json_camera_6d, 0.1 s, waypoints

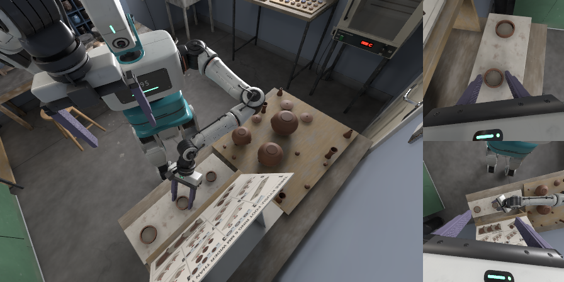R -206 -25 442, 9 54 84, 93 -35 13, 128. L -122 253 794, -15 86 49, -89 -33 31, 68. Base. Camera 836, -9 -54 -84
{"right": {"position": [-0.206, -0.025, 0.442], "rotation": [-0.367, -0.764, 0.531, 0.926, -0.355, 0.130], "gripper": 0.128}, "left": {"position": [-0.122, 0.253, 0.794], "rotation": [-0.427, 0.395, -0.814, -0.892, -0.332, 0.307], "gripper": 0.068}, "base": [0.000, 0.000, 0.000]}

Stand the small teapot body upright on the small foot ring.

{"right": {"position": [-0.206, -0.025, 0.443], "rotation": [-0.367, -0.764, 0.531, 0.926, -0.354, 0.131], "gripper": 0.128}, "left": {"position": [-0.122, 0.241, 0.782], "rotation": [-0.431, 0.394, -0.812, -0.891, -0.328, 0.314], "gripper": 0.068}, "base": [0.000, 0.000, 0.000]}
